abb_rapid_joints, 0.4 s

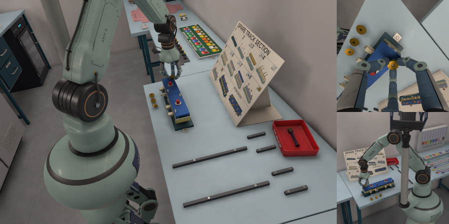R joints -48 31 107 -6 39 41, 321 359 88, 0 0 -100, 98 21 0, 19, tips 0 -17 146, 15 9 146, -15 9 146. Torso joints 308. Base. Camera 179 -619 677, 7 77 -63, 97 -20 -13
MoveAbsJ [-47.7,30.8,106.5,-6.4,39.2,40.6], vmax, fine, tool0;
g_MoveTo 18.9;
Set_thumb [0.0,-17.3,145.9];
Set_index [14.5,9.3,146.2];
Set_middle [-15.2,9.3,146.1];
Set_torso [308.0];
Set_base [0.0,0.0,0.0];

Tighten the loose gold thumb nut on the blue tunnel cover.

MoveAbsJ [-47.7,30.7,106.5,-6.3,39.5,93.3], vmax, fine, tool0;
g_MoveTo 4.5;
Set_thumb [0.0,-2.1,138.2];
Set_index [-3.7,-2.9,134.2];
Set_middle [4.5,-1.8,134.0];
Set_base [-0.2,0.0,0.0];
